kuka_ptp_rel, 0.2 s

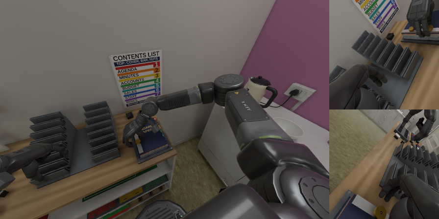R joints 92 34 -107 102 107 -41 -33, 412 -26 78, 0 0 -100, 0 100 0, 38, tips 7 17 124, 24 70 125, 7 70 125, -10 40 67, -21 39 59. L joints 119 79 -121 131 76 -50 27, 380 258 162, -1 0 -100, -86 50 0, 62, tips 15 -8 124, 24 -85 125, 6 -85 125, -10 -41 66, -21 -39 60. Torso joints 330. Base. Camera 79 -33 578, 67 -31 -67, -41 -91 1

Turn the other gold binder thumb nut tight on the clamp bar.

R: PTP_REL {A1 -0.35, A2 1.58, A3 0.36, A4 0.58, A5 0.16, A6 -0.59, A7 -1.07}
R: GRIP(31.0)
R: SET_thumb({thumb_x 1.3, thumb_y 0.5, thumb_z 0.3})
L: PTP_REL {A1 -0.05, A2 -0.09, A3 -0.03, A4 -0.17, A5 0.07, A6 0.08, A7 -0.09}
L: GRIP(62.1)
